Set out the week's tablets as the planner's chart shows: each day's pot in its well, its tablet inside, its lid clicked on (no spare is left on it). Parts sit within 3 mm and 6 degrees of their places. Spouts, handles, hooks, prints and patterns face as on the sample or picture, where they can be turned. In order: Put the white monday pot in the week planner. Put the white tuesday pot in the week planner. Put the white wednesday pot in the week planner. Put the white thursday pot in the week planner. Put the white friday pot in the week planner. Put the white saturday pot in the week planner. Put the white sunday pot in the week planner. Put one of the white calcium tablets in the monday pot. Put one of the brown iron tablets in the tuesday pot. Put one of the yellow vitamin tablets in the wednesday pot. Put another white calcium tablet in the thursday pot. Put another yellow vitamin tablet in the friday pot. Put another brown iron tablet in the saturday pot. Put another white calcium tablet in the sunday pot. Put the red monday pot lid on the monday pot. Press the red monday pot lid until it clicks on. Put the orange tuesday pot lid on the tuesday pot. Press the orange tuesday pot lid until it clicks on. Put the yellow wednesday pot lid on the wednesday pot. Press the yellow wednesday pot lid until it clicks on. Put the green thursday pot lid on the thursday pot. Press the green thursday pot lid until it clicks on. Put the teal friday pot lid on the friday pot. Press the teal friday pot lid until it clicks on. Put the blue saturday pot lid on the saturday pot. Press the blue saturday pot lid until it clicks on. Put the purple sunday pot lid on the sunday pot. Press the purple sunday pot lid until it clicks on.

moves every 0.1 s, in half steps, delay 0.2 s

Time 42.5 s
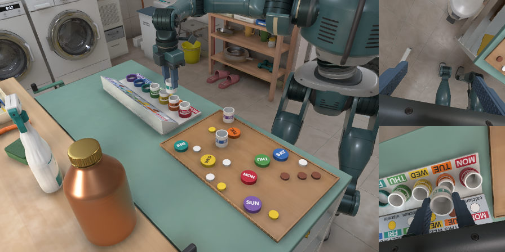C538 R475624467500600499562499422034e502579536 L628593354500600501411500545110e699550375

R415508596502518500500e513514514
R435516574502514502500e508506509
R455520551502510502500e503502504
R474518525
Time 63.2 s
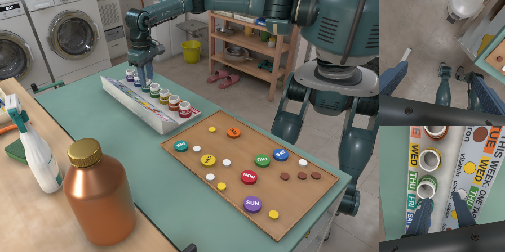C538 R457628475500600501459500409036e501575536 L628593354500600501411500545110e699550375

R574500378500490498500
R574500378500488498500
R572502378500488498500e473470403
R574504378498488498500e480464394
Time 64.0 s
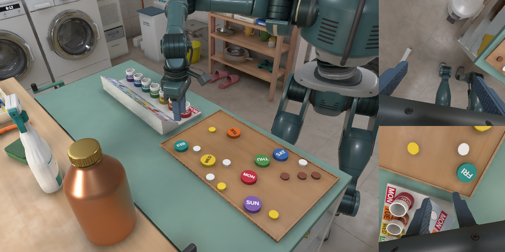C538 R487628424500600500474500403036e490564501 L628593354500600501411500545110e699550375

R533548449
R515540475498498500500
R506530491
R500514498
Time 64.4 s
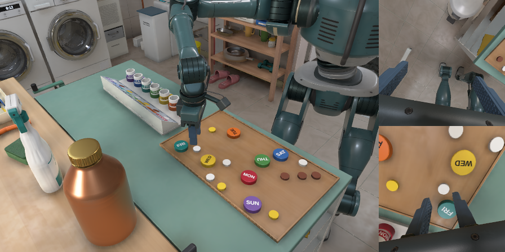C538 R496638409500600501478501402036e491566481 L628593354500600501411500545110e699550375

hold
hold
hold
R500508500
R500516502
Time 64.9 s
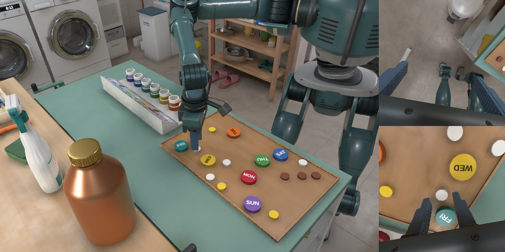C538 R496640409500600500479500402036e491566480 L628593354500600501411500545110e699550375

R500522502
R500522500
R500518500
R500510500
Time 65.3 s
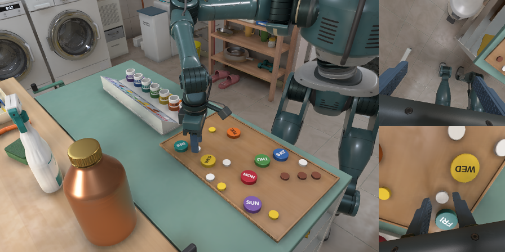C538 R496643409500600500479500402036e491567480 L628593354500600501411500545110e699550375

R500504500
hold
R500500500500500500496
hold
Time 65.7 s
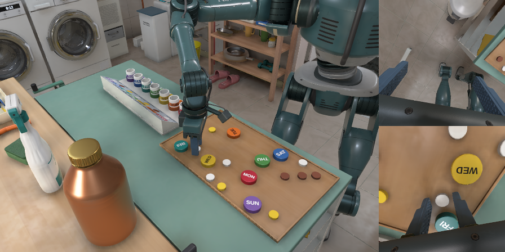C538 R496645409500600500479500402036e491568480 L628593354500600501411500545110e699550375

R500500500500500500496
hold
R500500500500500500496
hold
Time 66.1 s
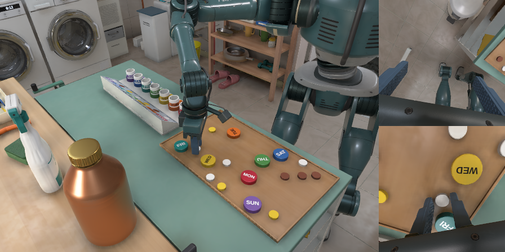C538 R496645409500600500479500402029e491568480 L628593354500600501411500545110e699550375

R500500500500500500496
hold
R500500500500500500497
hold
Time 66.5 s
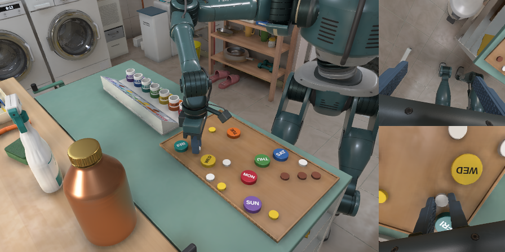C538 R496645409500600500478500402022e491569480 L628593354500600501411500545110e699550375

hold
R500490502500500500496
R498476509500500500509
R492460532500498500500
R485448560
R479442594500496500500
R474444619502496500509
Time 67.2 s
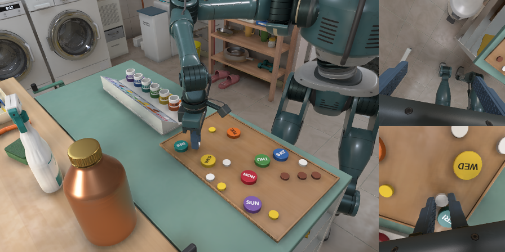C538 R496641412500600500479500402022e490567483 L628593354500600501411500545110e699550375

R470458630502496500500
R472476630502496500500
R478496608502496502500
R483512581
